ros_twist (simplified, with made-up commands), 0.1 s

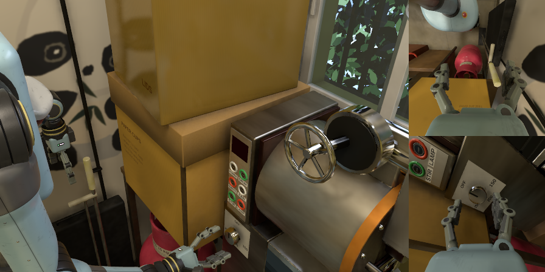R 480 -162 791, 100 1 -2, -1 -54 -84, 64. L 202 243 903, 0 0 -100, 0 100 0, 104. Camera 12 -738 1650, 48 67 -56, 81 -58 0

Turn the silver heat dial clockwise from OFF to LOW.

right_twist: {linear: {x: 0.077, y: -0.002, z: 0.003}, angular: {x: 0.00, y: 0.00, z: 0.00}}
right_gripper: {position: 0.064}
left_twist: {linear: {x: 0.000, y: 0.000, z: 0.000}, angular: {x: 0.00, y: 0.00, z: 0.00}}
left_gripper: {position: 0.104}
